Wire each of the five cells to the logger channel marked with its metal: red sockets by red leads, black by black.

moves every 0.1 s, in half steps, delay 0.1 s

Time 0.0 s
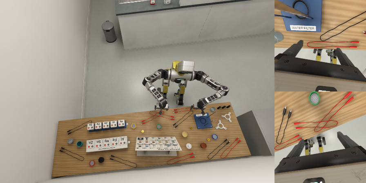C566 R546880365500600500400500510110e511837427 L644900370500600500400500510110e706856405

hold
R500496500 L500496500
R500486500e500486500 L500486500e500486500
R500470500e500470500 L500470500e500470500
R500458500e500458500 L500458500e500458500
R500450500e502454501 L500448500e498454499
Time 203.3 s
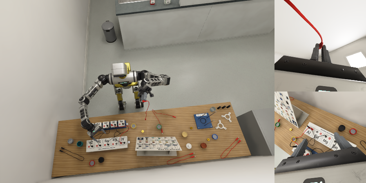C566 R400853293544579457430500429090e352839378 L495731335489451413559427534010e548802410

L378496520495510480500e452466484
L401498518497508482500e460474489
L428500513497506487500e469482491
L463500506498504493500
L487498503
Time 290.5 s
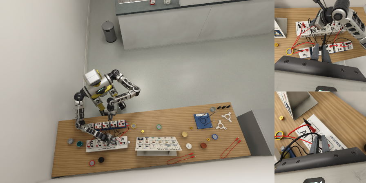C566 R425904284557577473458500409011e333884330 L417860334485579440403500525011e481844405

R500514500
R500512500
R500508500
hold
hold
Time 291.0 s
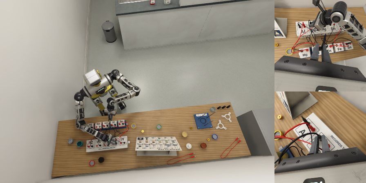C566 R425906284558577473458500409011e333885331 L417860334485579440403501525010e481844405

R498506499
R498510499
R498518499
R498526499
R498532499
R496530501
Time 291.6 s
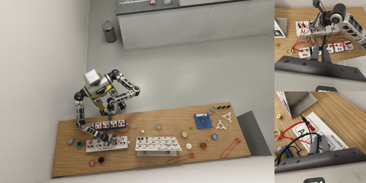C566 R425908284558577473458500409011e332886331 L417860335485578440403501525010e481844405

R496530501
hold
hold
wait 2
R498532499
R498534499
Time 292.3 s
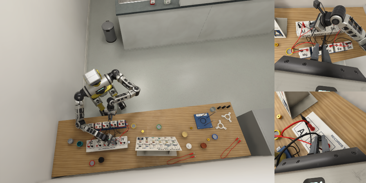C566 R425908284559576472458499409011e331886332 L417860335485578440403501525010e481844405

hold
hold
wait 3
R498514499 L501500498
R498502499503500505512 L500500500
R500500500
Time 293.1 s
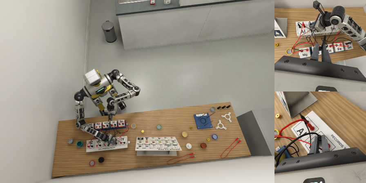C566 R425909284558577473458500409022e332886332 L417860335485579440403500525010e481844405

hold
hold
R498496501
R486480506
R474460511 L496502499
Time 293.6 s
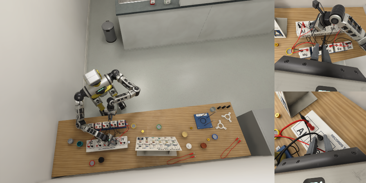C566 R424907284557578473458500409023e331885331 L417860335485579440403500525010e481844405

R469442514 L473508494
R469426514 L444514486
R465408513 L417522478
R463392512 L399526476
R460386508 L393528474
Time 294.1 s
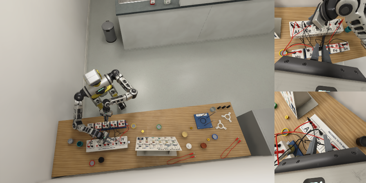C566 R415886288557577473458500409023e325878328 L400864331485579440403501525010e470844395

R456384500 L395532474
R453384489 L407544478
R452382480 L424556483
R451382474 L451572488499500502500e465528486
R450382469e503428482 L476582495
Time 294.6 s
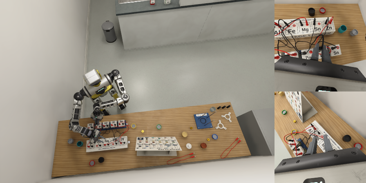C566 R403855285557577473458500409023e325863322 L378877326485579440403501525010e452848386

R450384469e506422485 L494578498
R454388472e499412489 L498562501
R463412477e489422495 L499538502
R472436482e485438500 Le502504501
R484468489e487466503
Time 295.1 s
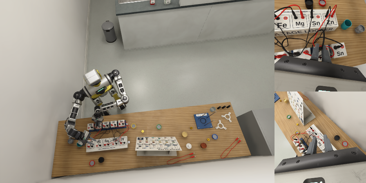C566 R392829279557578474458500409023e324843320 L377891326484578440403500525010e452854386

R495490496e498488501 Le501508502
hold
hold
hold
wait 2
L502512501
